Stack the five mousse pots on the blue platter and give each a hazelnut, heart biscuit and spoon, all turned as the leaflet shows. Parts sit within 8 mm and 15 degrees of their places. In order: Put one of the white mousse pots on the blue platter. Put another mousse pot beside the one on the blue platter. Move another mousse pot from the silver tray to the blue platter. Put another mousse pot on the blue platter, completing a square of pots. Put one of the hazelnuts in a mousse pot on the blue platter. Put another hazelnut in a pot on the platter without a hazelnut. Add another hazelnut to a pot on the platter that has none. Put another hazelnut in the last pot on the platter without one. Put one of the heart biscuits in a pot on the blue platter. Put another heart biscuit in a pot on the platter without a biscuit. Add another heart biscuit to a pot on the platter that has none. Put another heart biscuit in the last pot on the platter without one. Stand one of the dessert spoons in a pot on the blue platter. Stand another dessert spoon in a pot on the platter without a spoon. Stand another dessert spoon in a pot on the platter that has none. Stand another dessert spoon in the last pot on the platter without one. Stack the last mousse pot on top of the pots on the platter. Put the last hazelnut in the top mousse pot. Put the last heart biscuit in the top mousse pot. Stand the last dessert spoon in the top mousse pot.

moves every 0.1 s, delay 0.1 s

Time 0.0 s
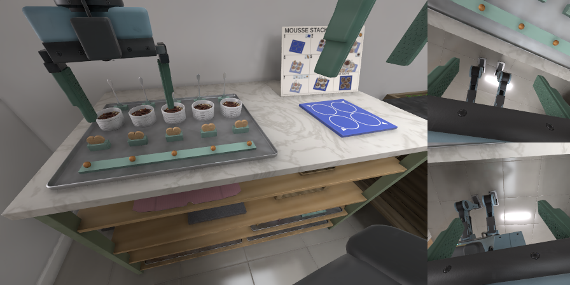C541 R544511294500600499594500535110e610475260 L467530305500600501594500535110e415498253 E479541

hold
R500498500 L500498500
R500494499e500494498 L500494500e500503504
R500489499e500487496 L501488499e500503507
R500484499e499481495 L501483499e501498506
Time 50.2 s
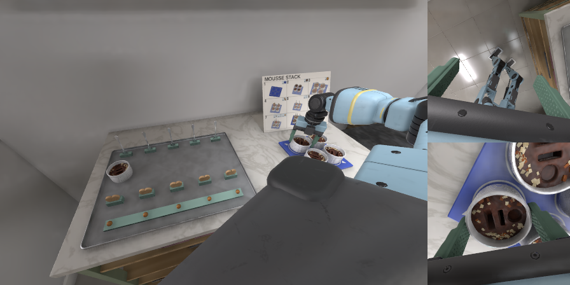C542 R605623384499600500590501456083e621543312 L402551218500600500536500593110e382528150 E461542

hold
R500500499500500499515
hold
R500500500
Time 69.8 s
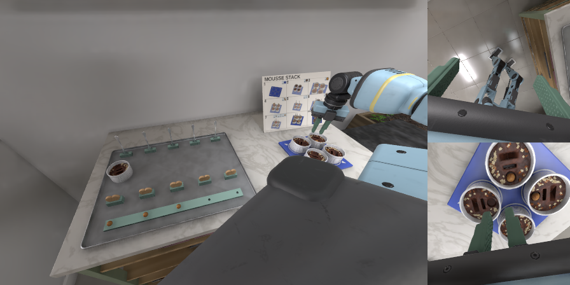C542 R610601379500600500592500461020e628538303 L402551218500600500536500593110e382528151 E461542

R452491476499496501500e503499495
R451495476499496501500
R451497476500496501500
R450499475499496501500
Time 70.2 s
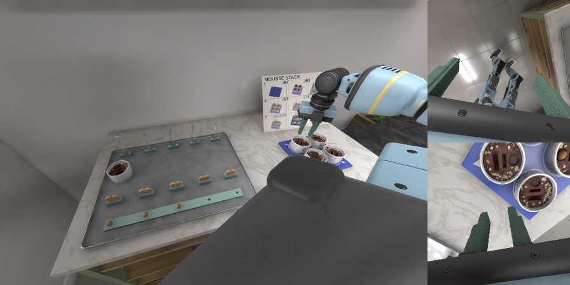C542 R589597368500600500594500466028e628537301 L402551218500600500536500593110e382528151 E461542

R450500475499496501500
R450502475499495500500
R451503476500495500500
R451504476500496501500
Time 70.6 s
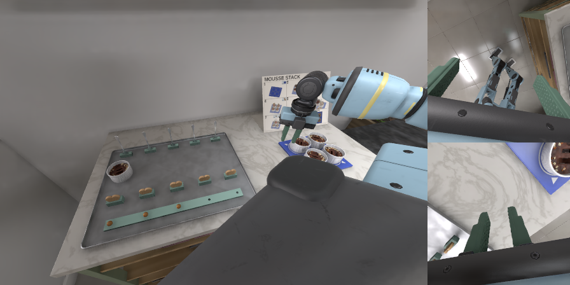C542 R568597357500600500596500473028e625539307 L402551218500600500536500593110e382528151 E461542

R451504476499496501500
R451505476499496500500
R451506476500496500500
R452507476500495501500
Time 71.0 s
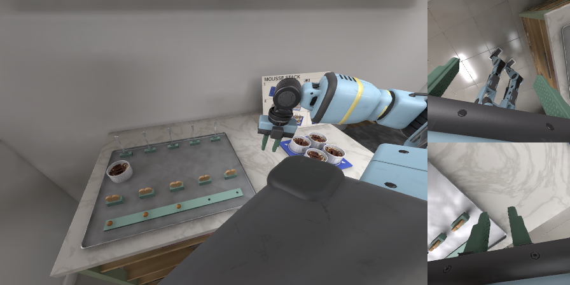C542 R546599346500600500598500479028e616544318 L402551218500600500536500593110e382528151 E461542

R452508475499495501500
R452508476500496500500e463516530
R452509476500496500500e458515529
R452509476500496500500e455515527
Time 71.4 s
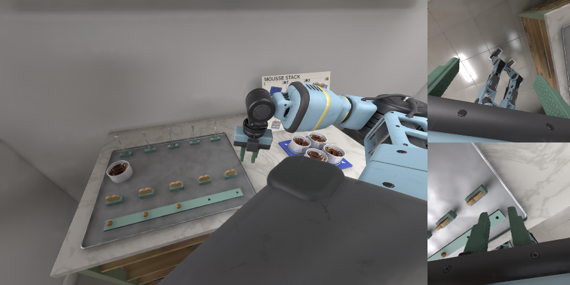C542 R526603336500600500599500486028e600551331 L402551218500600500536500593110e382528151 E461542

R452510475499496500500
R452511476500495501500
R453512476500495501500
R453514476500496500500
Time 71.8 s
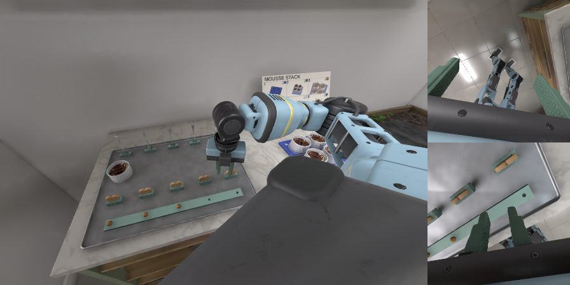C542 R505607325500600500600500492028e578558340 L402551218500600500536500593110e382528151 E461542

R453515476500496500500
R454516476500496501500e447513503
R455517477500496501500
R458519479500496500500
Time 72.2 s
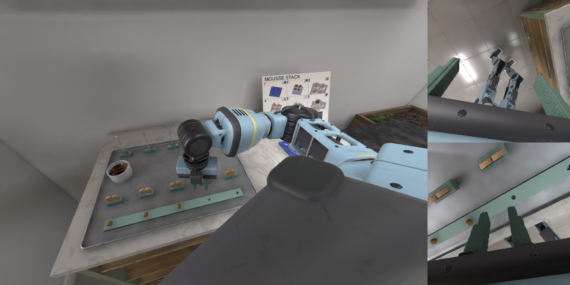C542 R485614314500600500600500498028e554565342 L402551218500600500536500593110e382528151 E461542

R464521481500496500500
R476520487
R487517493
R494510497
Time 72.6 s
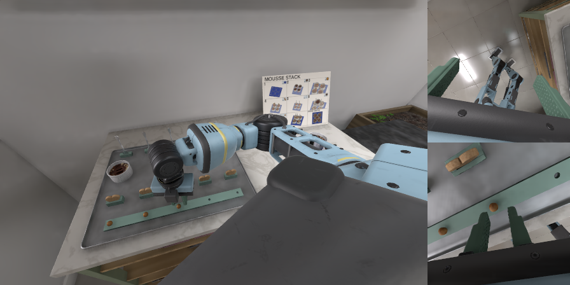C542 R472622307501600500600499503028e542571339 L402551218500600500536500593110e382528151 E461542

hold
R500500500
hold
R500501501
R501506501
